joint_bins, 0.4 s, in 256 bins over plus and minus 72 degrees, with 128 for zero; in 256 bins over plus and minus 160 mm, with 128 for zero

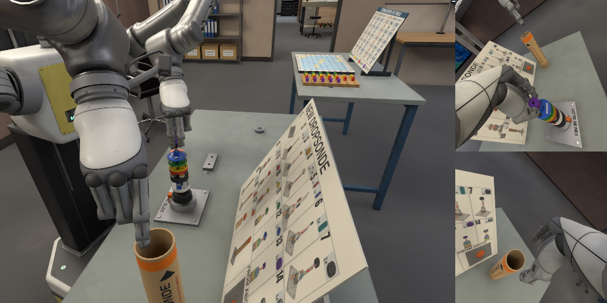R joints 125 67 -124 76 -86 70 -107, 711 -384 312, 0 0 -100, 70 -71 0, 48, tips 11 7 134, 16 95 135, 7 47 80, -11 43 71. L joints 117 44 -99 103 -87 41 -136, 541 -77 230, 0 0 -100, -71 70 -1, 18, tips 15 -31 134, 26 -66 136, 7 -65 135, -12 -47 60. Torso joints 597. Base. Camera 933 -574 566, -37 77 -52, 90 43 -1

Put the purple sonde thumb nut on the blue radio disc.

128 128 128 128 128 128 128 118 128 128 128 128 128 128 128 128 128 128 128 128 129 127 125 129 127 125 130 8 128 128 128 128 128 128 128 128 128 128 128 128 127 128 128 128
